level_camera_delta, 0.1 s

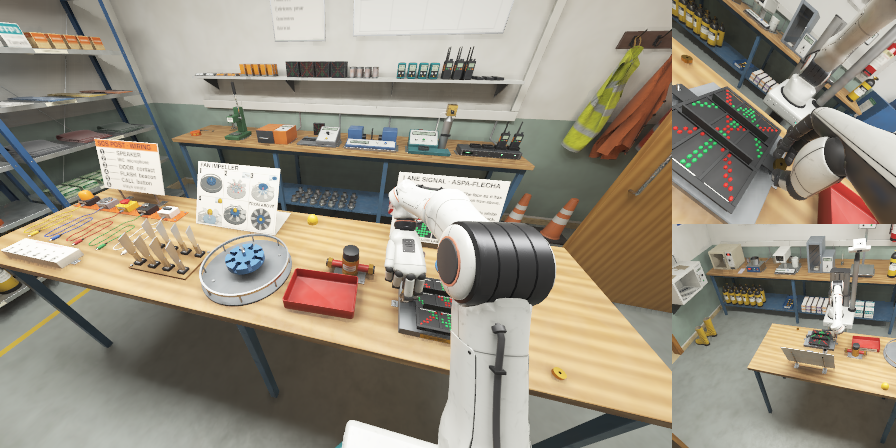R 221 580 440, 1 100 -6, -11 -6 -99, 15, tips 21 48 176, 35 84 178, 8 84 177, -14 61 80, -31 59 72. Base. Camera 656, 0 59 81, 100 0 0

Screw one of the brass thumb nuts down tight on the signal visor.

R500500499501552502485t502514496i498491497m500494498r500500500l501500500 B500500500
